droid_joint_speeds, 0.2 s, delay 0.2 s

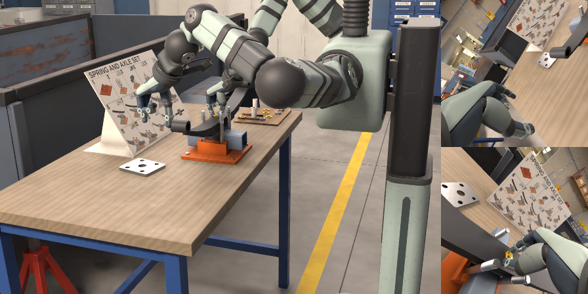R joints 142 -5 45 120 52 3 40, 464 -60 928, 2 -1 -100, 96 -29 3, 5, tips 12 27 104, 13 51 105, 6 38 53, -8 35 47. L joints 159 80 52 112 77 -10 -71, 436 378 1041, 1 0 -100, -97 26 -1, 39, tips 12 -4 104, 12 -75 106, 5 -36 62, -8 -33 55. Torso joints 679. Base. Camera -121 1406 1388, 34 -88 -34, -93 -35 -3

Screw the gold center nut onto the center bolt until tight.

[-0.01, -0.05, 0.01, -0.05, 0.05, -0.08, 0.11, 1.00, 0.000, 0.000, 0.000, 0.000, 0.000, 0.000, 0.000, 0.000, 0.000, 0.000, 0.000, 0.000, 0.01, 0.01, 0.00, 0.00, 0.01, 0.00, 0.00, 0.51, 0.000, 0.000, 0.000, 0.000, 0.000, 0.000, 0.000, 0.000, 0.000, 0.000, 0.000, 0.000, 0.000, 0.000, 0.000, 0.00]
